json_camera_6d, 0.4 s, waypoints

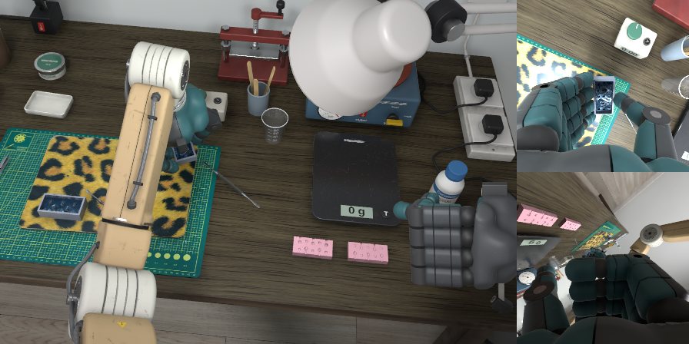R 200 91 786, -91 1 42, -40 26 -88, 51, tips 0 -106 175, 43 -29 118, 14 -29 118, -14 -29 118, -43 -29 118. L -150 -60 1007, -4 32 95, 95 -29 14, 35, tips 0 34 180, 43 -27 183, 14 -27 183, -14 -27 183, -43 -27 183. Camera 855, 4 -60 -80
{"right": {"position": [0.200, 0.091, 0.786], "rotation": [0.114, 0.967, 0.229, -0.401, 0.256, -0.880], "gripper": 0.051, "thumb": [0.000, -0.106, 0.175], "index": [0.043, -0.029, 0.118], "middle": [0.014, -0.029, 0.118], "ring": [-0.014, -0.029, 0.118], "little": [-0.043, -0.029, 0.118]}, "left": {"position": [-0.150, -0.060, 1.007], "rotation": [-0.321, -0.901, 0.293, 0.946, -0.294, 0.136], "gripper": 0.035, "thumb": [0.000, 0.034, 0.180], "index": [0.043, -0.027, 0.183], "middle": [0.014, -0.027, 0.183], "ring": [-0.014, -0.027, 0.183], "little": [-0.043, -0.027, 0.183]}}

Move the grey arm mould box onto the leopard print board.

{"right": {"position": [0.200, 0.091, 0.786], "rotation": [0.113, 0.967, 0.230, -0.400, 0.256, -0.880], "gripper": 0.051, "thumb": [0.000, -0.106, 0.174], "index": [0.043, -0.029, 0.119], "middle": [0.014, -0.029, 0.119], "ring": [-0.014, -0.029, 0.119], "little": [-0.043, -0.029, 0.119]}, "left": {"position": [-0.213, -0.074, 1.014], "rotation": [-0.457, -0.859, 0.228, 0.885, -0.415, 0.210], "gripper": 0.020, "thumb": [0.000, 0.021, 0.176], "index": [0.043, -0.020, 0.181], "middle": [0.014, -0.020, 0.181], "ring": [-0.014, -0.020, 0.181], "little": [-0.043, -0.021, 0.182]}}
